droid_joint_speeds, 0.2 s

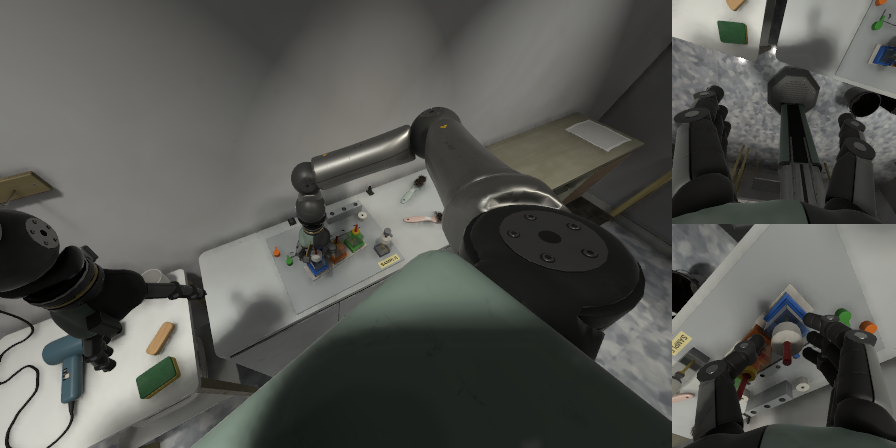R joints 76 47 -102 106 -71 -15 102, 451 -243 118, -1 0 -100, 71 71 -1, 49, tips 0 -33 145, 23 30 147, 0 35 147, -23 30 146. L joints 122 33 -107 131 -73 21 -83, 391 124 381, 0 0 -100, 0 -100 0, 126, tips 0 76 145, 23 -74 147, 0 -74 147, -23 -74 147. Torso joints 882. Base. Head -39 53. Camera 113 -47 801, 46 -38 -80, -63 -78 0

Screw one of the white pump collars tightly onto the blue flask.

[0.14, -0.01, -0.21, 0.01, 0.15, 0.06, -2.12, 0.63, 0.000, 0.000, 0.000, 0.000, 0.000, 0.000, 0.000, -0.006, 0.000, 0.000, 0.000, 0.000, 0.00, 0.00, 0.00, 0.00, 0.00, 0.00, 0.00, 0.00, 0.000, 0.000, 0.000, 0.000, 0.000, 0.000, 0.000, 0.000, 0.000, 0.000, 0.000, 0.000, 0.000, 0.000, 0.000, 0.00, 0.00, 0.00]
